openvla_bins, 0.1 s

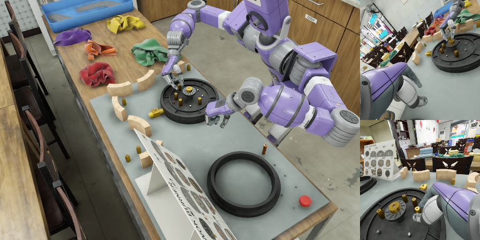R -8 -155 1370, 45 86 22, -79 50 -36, 5, tips 18 31 124, 16 57 126, 7 45 63, -10 43 56. L 135 14 1108, 5 69 72, 96 17 -22, 15, tips 15 -26 125, 16 -68 125, 7 -43 74, -10 -40 66. Base. Camera 967, -4 -69 -73

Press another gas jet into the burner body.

128 127 127 128 128 128 0 128 128 128 128 128 128 128 128 128 128 128 128 128 128 128 128 128 128 40 128 128 128 128 128 128 128 128 128 128 128 128 128 128 128
